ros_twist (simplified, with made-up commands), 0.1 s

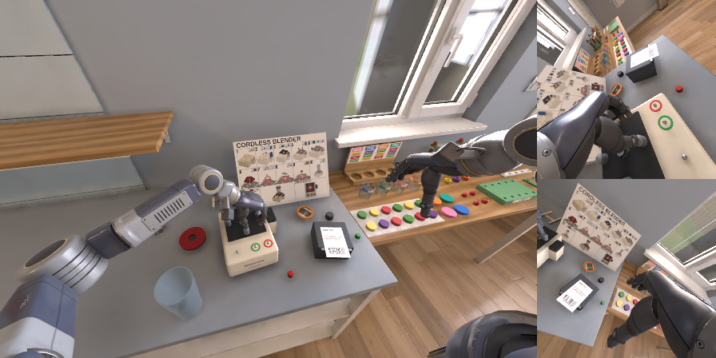R 401 -379 340, 0 0 -100, 100 0 0, 96, tips 15 -12 123, 21 106 124, 4 106 125, -13 107 122, -28 104 102. L 521 -13 138, -1 2 -100, -26 97 2, 30, tips 15 -22 126, 24 -68 126, 6 -67 125, -10 -40 66, -22 -39 60. Base. Head -7 39. Camera 117 -13 656, 76 -10 -64, -13 -99 0

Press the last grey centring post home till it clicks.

right_twist: {linear: {x: -0.004, y: 0.002, z: 0.002}, angular: {x: 0.00, y: 0.00, z: 0.00}}
right_gripper: {position: 0.096}
right_thumb: {thumb_x: 0.000, thumb_y: 0.000, thumb_z: 0.000}
right_index: {index_x: 0.000, index_y: 0.000, index_z: 0.000}
right_middle: {middle_x: 0.000, middle_y: 0.000, middle_z: 0.000}
right_ring: {ring_x: 0.000, ring_y: 0.000, ring_z: 0.000}
right_little: {little_x: 0.000, little_y: 0.000, little_z: 0.000}
left_twist: {linear: {x: -0.015, y: 0.081, z: 0.139}, angular: {x: -0.07, y: -0.09, z: 0.23}}
left_gripper: {position: 0.038}
left_thumb: {thumb_x: 0.010, thumb_y: -0.003, thumb_z: -0.003}
left_index: {index_x: 0.000, index_y: 0.000, index_z: 0.000}
left_middle: {middle_x: 0.000, middle_y: 0.000, middle_z: 0.000}
left_ring: {ring_x: 0.000, ring_y: 0.000, ring_z: 0.000}
left_little: {little_x: 0.000, little_y: 0.000, little_z: 0.000}
cmd_vel: {linear: {x: 0.000, y: 0.000}, angular: {z: 0.00}}
head: {pan: 0.00, tilt: 0.00}
